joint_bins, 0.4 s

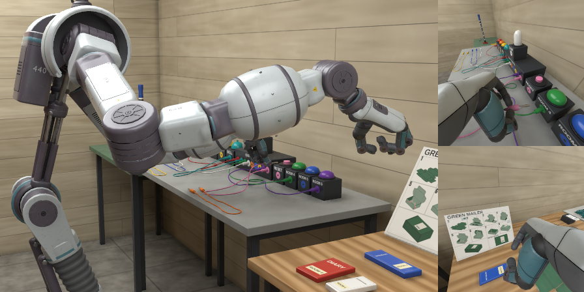R joints -5 66 36 93 70 -61 38, 583 -755 300, 30 36 -88, 76 -65 0, 10, tips 24 37 133, 26 80 135, 9 54 92. L joints 45 4 -37 90 -21 -108 120, 761 53 103, 45 -11 -89, -9 -99 7, 0, tips 25 -43 133, 28 -70 135, 9 -56 79. Torso joints 539. Base. Camera -357 -1733 553, 45 88 -17, 89 -46 -1

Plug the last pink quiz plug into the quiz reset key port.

128 128 128 128 128 128 128 21 128 128 128 128 128 128 128 128 128 129 126 144 103 122 129 153 0 128 129 129 127 127 129 128 128 128 128 128 128 128
